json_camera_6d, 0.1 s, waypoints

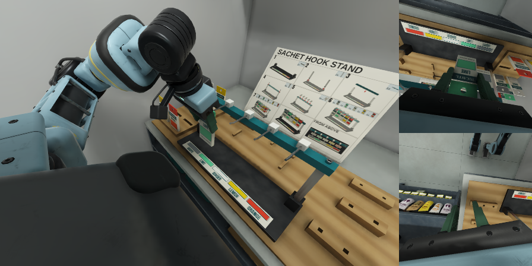R 314 199 120, 0 75 66, -85 -34 39, 32. L 14 -29 411, 30 54 79, -62 -52 59, 54. Base. Head 51 41. Camera 1298, 0 -75 -66
{"right": {"position": [0.314, 0.199, 0.120], "rotation": [-0.519, 0.569, -0.639, -0.855, -0.344, 0.389], "gripper": 0.032}, "left": {"position": [0.014, -0.029, 0.411], "rotation": [-0.726, 0.665, -0.176, -0.619, -0.521, 0.587], "gripper": 0.054}, "base": [0.000, 0.000, 0.000], "head": [0.895, 0.724]}

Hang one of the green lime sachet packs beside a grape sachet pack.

{"right": {"position": [0.315, 0.199, 0.120], "rotation": [-0.518, 0.568, -0.639, -0.855, -0.342, 0.389], "gripper": 0.032}, "left": {"position": [0.013, -0.031, 0.411], "rotation": [-0.725, 0.665, -0.180, -0.622, -0.518, 0.587], "gripper": 0.044}, "base": [0.000, 0.000, 0.000], "head": [0.894, 0.724]}
